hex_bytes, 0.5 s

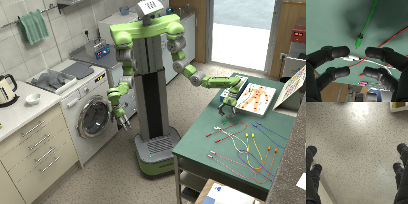R -334 1199 1470, 3 100 3, 71 0 -71, 126, tips 18 -74 147, 18 74 147, -18 74 147, -18 -74 147. L 401 1251 1532, -32 89 -32, 84 11 -53, 22, tips 18 19 130, 18 -19 131, -18 -18 130, -18 19 131. Base. Camera 2111, -5 57 82, 100 9 0

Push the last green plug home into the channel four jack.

8008008008008008000008008008008008008008008008008008008007D57C282282E7BEB2DD46800800800800800800800800800800800800800800800
